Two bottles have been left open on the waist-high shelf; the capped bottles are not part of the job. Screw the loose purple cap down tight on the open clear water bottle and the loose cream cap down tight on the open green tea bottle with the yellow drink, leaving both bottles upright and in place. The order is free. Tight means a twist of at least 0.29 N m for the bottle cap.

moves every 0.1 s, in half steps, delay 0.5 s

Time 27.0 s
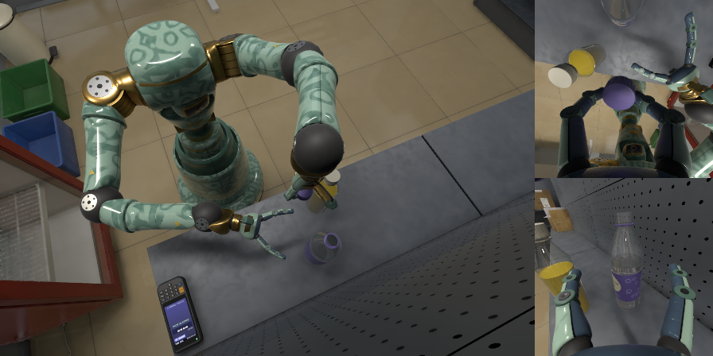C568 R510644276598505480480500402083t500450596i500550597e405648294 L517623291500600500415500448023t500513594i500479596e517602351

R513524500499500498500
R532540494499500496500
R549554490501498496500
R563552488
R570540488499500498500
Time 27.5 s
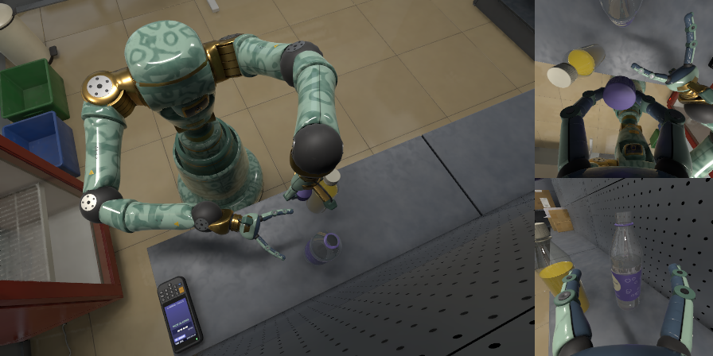C568 R510645275598505480480500402083t500450596i500550597e406649294 L517622291500600500415500448023t500514594i500479596e517601351

R568526489
R560514491
R544506494
R530500496
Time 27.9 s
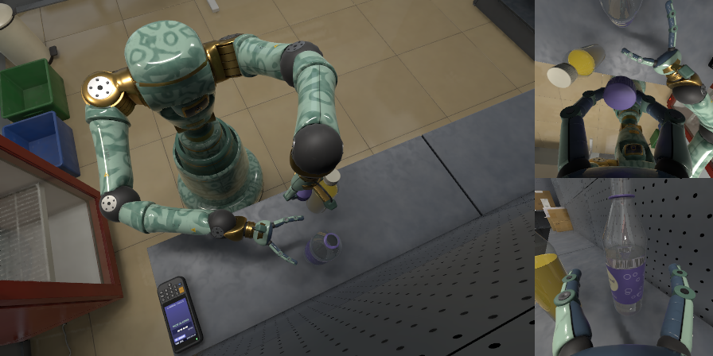C568 R521656273598503481481501402083t500450596i500550597e417654297 L517622291500600500415500448023t500514594i500479596e517601351

R518498498
R508498499
hold
hold
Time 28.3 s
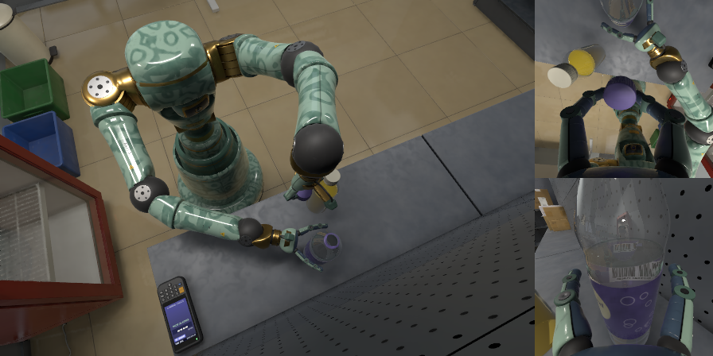C568 R534660270598502481481500402083t500450596i500550597e433651302 L517622291500600500415500448023t500514594i500479596e517601351

Ri500499500
hold
hold
hold
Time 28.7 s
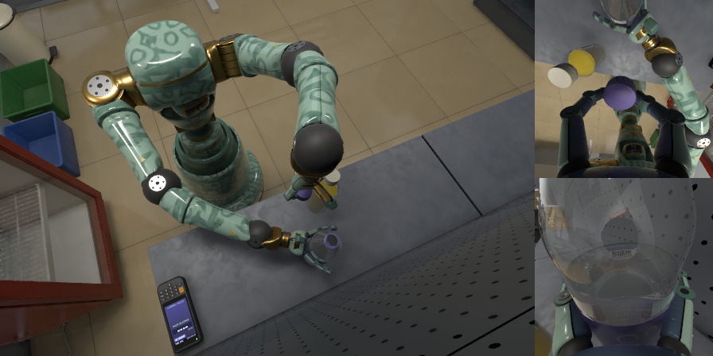C568 R537660270598502481481500402083t500450596i500550597e438649305 L517622291500600500415500448023t500514594i500479596e517601351

R496498506
hold
hold
hold
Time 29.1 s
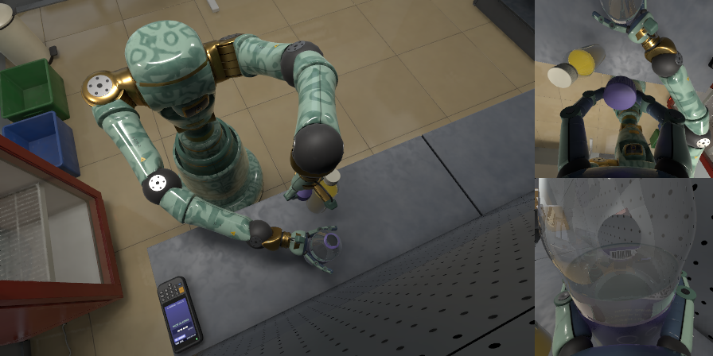C568 R537660270598502481481500402083t500450596i500549597e438649305 L517622291500600500415500448023t500514594i500479596e517601351

R493496504t500505500
hold
R495498504t500505500
Rt500504500 Lt500469480i500543447
R497498503t500504500
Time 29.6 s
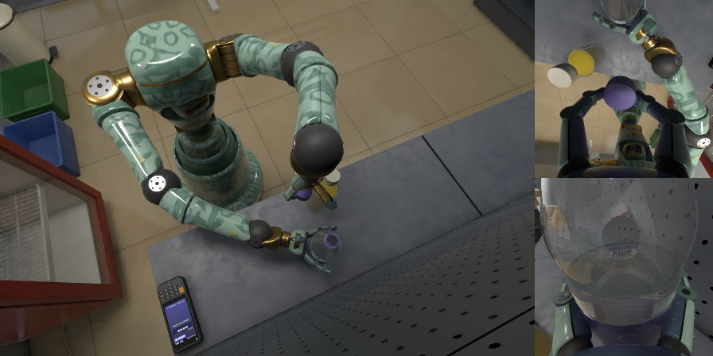C568 R537660270598502481481500402083t500450596i500549597e438649305 L517622291500600500415500448023t500514594i500479596e517601351

hold
Rt500502500 Lt500467477i500542450
Rt500502500 Lt500464473i500541454
Lt500462472i500540457
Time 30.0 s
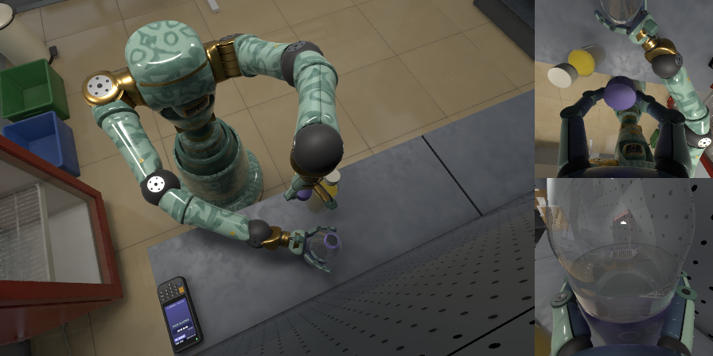C568 R537660270598502481481500402081t500457597i500549597e437649304 L517622291500600500415500448023t500514594i500480596e517601351

Rt500504501i500487503
Rt500524499i500456500
Rt500500499i500496500
Rt500495499i500508498
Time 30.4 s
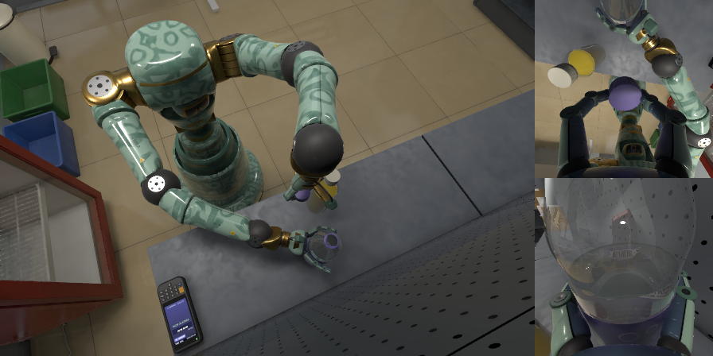C568 R537660270598502481481500402077t500461597i500549597e437649304 L517622291500600500415500448024t500518596i500484593e517601351

Rt500513499i500481498
Rt500534493i500449482
Rt500541483i500441465
Rt500540483i500448470
Ri500450472 Lt500463471i500541458
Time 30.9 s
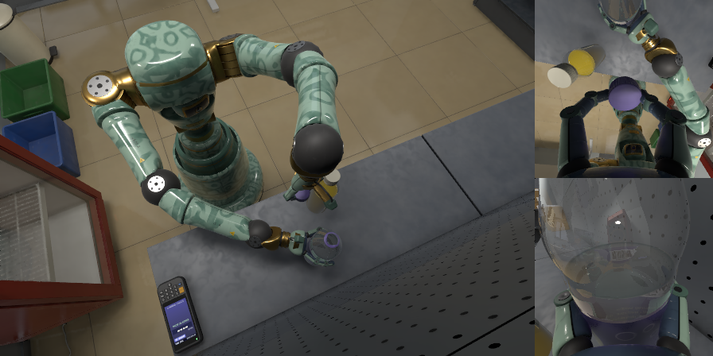C568 R537660270598502481481500402061t500465597i500537599e437649304 L517622291500600500415500448024t500518596i500484593e517601351

Rt500536486
hold
hold
hold
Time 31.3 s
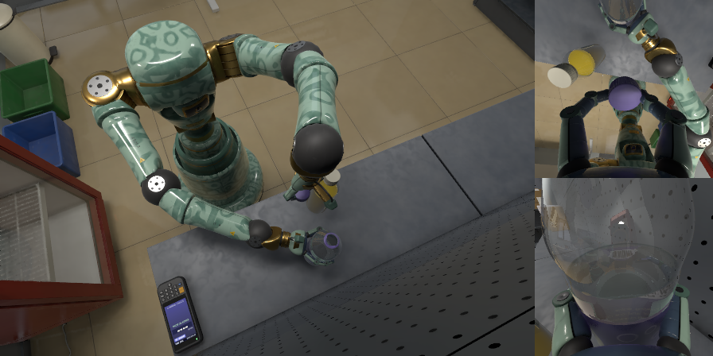C568 R537660270598502481481500402044t500472596i500527597e437649304 L517622291500600500415500448024t500518596i500484593e517601351

hold
hold
R494494506
R490492509
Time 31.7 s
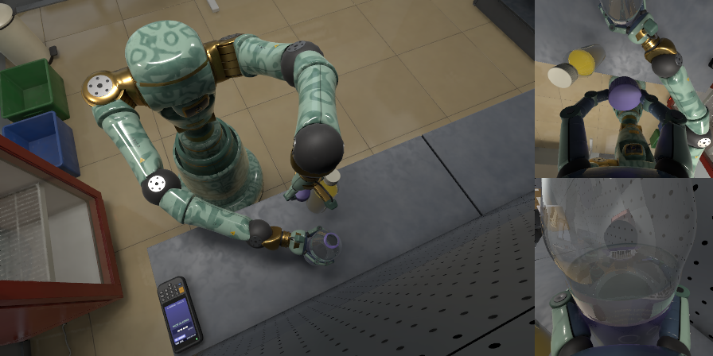C568 R537660270598502481481500402046t500470596i500527597e437649304 L517622291500600500415500448024t500518596i500483593e517601351

R481488521
R473486532 Li500542459
R467488542
R466490545
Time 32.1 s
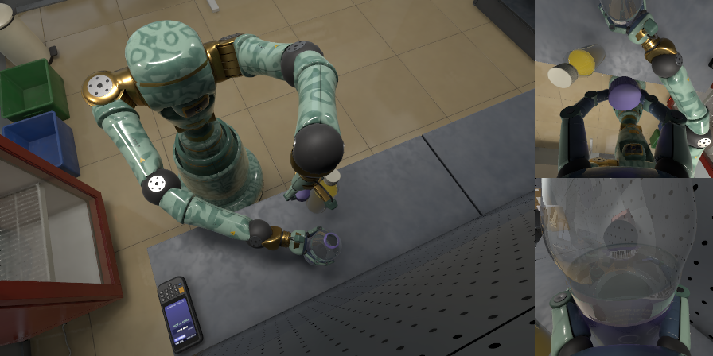C568 R537660270598503481481500402046t500470596i500527597e437649304 L517622291500600500415500448024t500518596i500483593e517601351

R464494545
R464496545
R465498543 L497500503
R468502538
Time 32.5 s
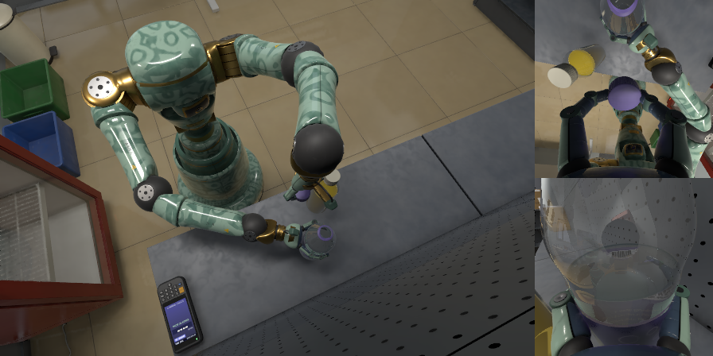C568 R532658276598502481481500402046t500470596i500527597e429656301 L517622291500600500415500448024t500517596i500483593e517601351

R474504531
R482506523
R490506514
R494502508
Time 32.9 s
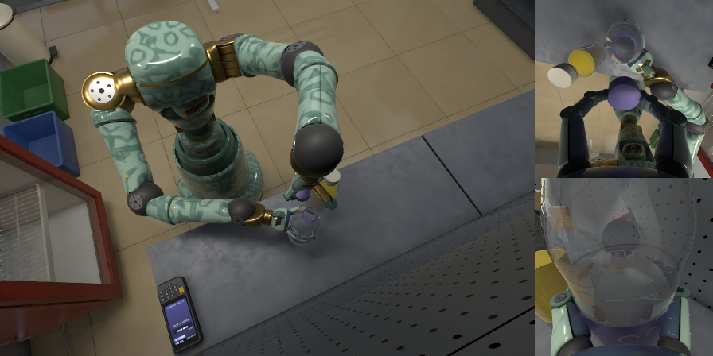C568 R525658285598502481481500402046t500470596i500527597e421666302 L517622291500600500415500448024t500517595i500483593e517601351

R496500506
hold
R498498501
hold
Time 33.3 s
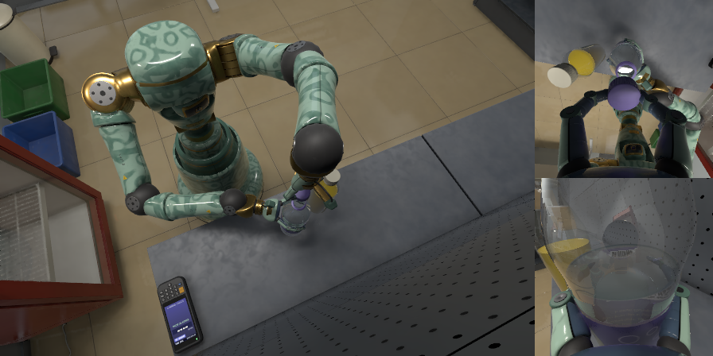C568 R521660289598502481481500402046t500470596i500527597e417671304 L517622291500600500415500448024t500517595i500483593e517601351

hold
L496502501
L494506502
L494508502
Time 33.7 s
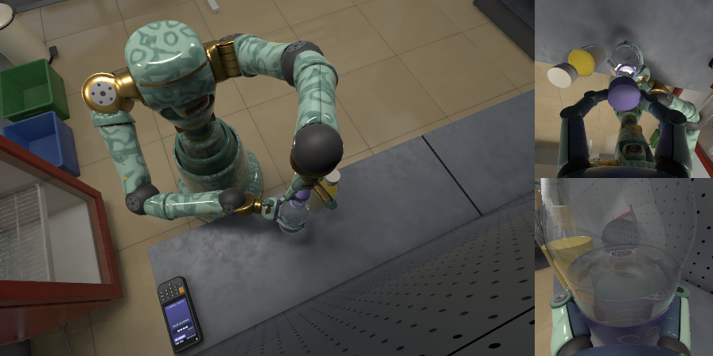C568 R521660290598502481481500402046t500470596i500527597e417672304 L517622291500600500415500448024t500517595i500483593e517601351

L496508501t500464470i500543460
L496510501
L496508501
L497508503
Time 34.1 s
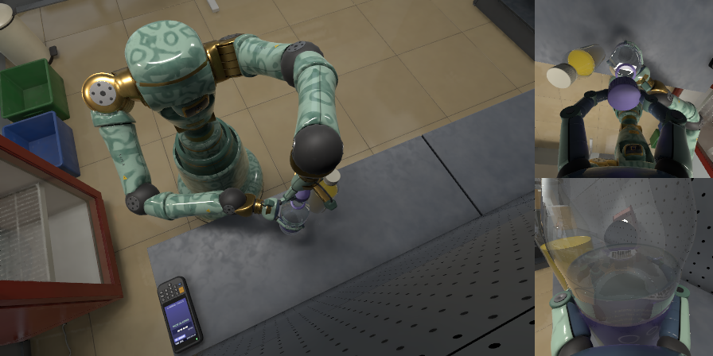C568 R521660290598502481481500402046t500470596i500527597e417671304 L517623291500600500415500448024t500517595i500483593e517602351

L495508504
L497508503
L496508501
L496508501
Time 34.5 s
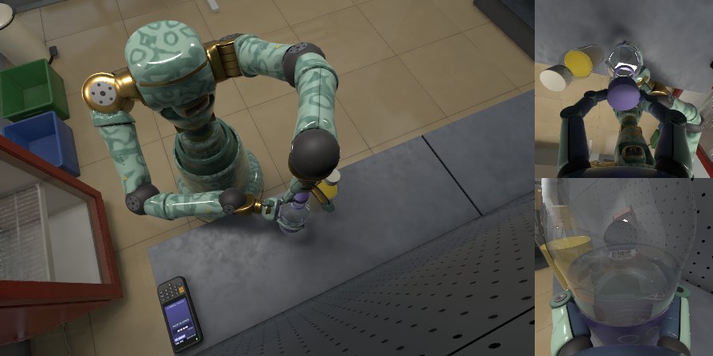C568 R521660290598502481481500402046t500470596i500527597e417671304 L516625291500600500415500448023t500517595i500482594e518603351

L497508503
L499508503
L499508503t500465471i500545458
L497508503
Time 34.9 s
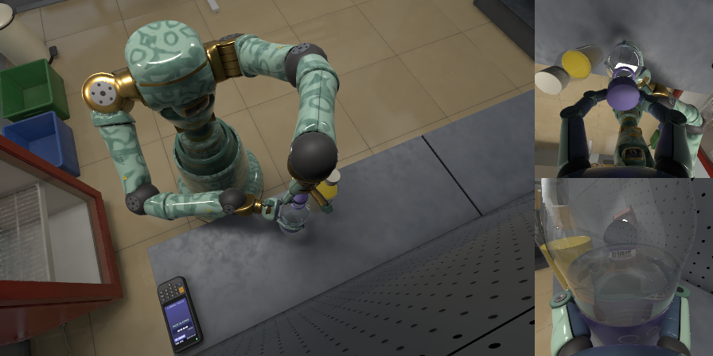C568 R521660290598502481481500402046t500470596i500527597e417671304 L516628291500600500415500448023t500516595i500482594e519603351

L497508503
L496510501t500467473i500546455
L498512501t500469476i500546452
L499498503t500470479i500547451
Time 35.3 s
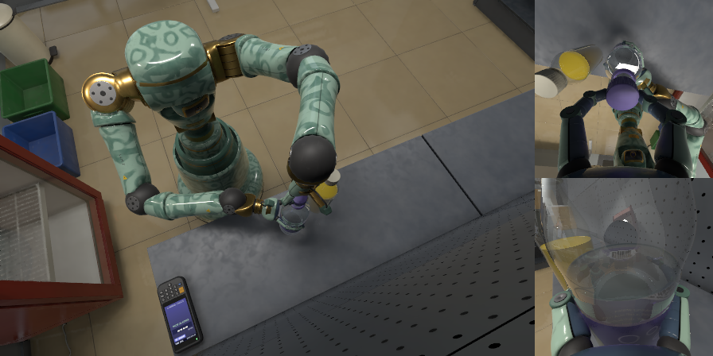C568 R521660290598502481481500402046t500470596i500527597e417671304 L516630291500600500415500448023t500516595i500481594e520604352

Lt500472481i500548450
hold
hold
Lt500470479
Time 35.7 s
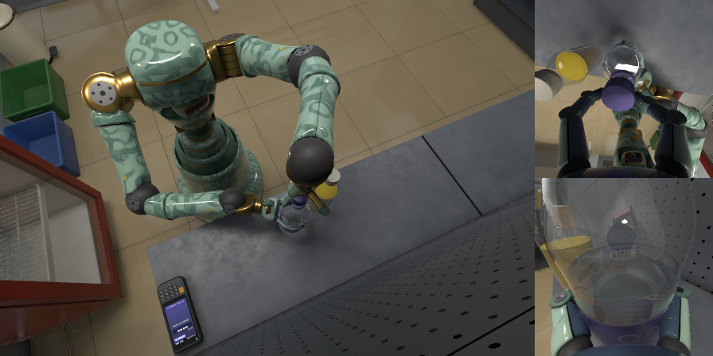C568 R521660290598502481481500402046t500470596i500527597e417671304 L516631291499600500415499448023t500511591i500478595e521605352

hold
L499500503
L498500501
hold
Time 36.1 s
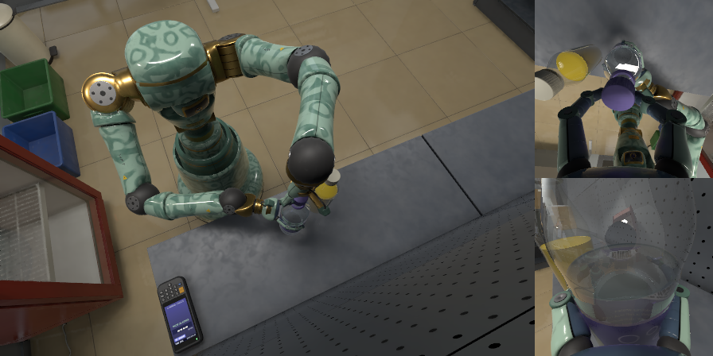C568 R521660290598502481481500402046t500470596i500527597e417671304 L516630291500600500415500448023t500513593i500478595e520605352

L497502499
hold
L496504499
L496506501
